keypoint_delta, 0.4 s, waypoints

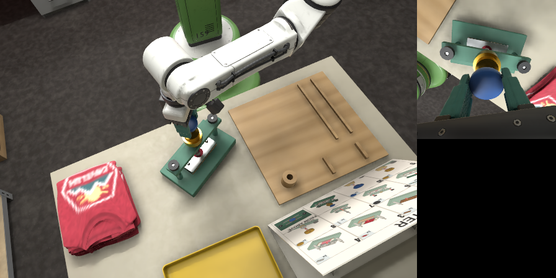R -115 637 368, 0 100 0, -27 0 -96, 46. Base. Camera 1660, -9 89 45, 99 10 0

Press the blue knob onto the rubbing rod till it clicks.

R500510500498500490502500509 B500500500
